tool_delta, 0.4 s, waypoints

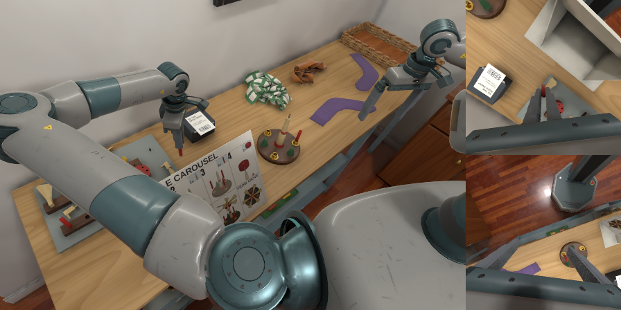R 528 559 605, 0 100 0, -98 0 -18, 128. L -120 699 556, 0 100 -1, -8 -1 -100, 12. Base. Camera 885, 7 80 59, 100 -9 0

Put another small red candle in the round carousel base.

R500499501 L630392498501500494497 B500500500
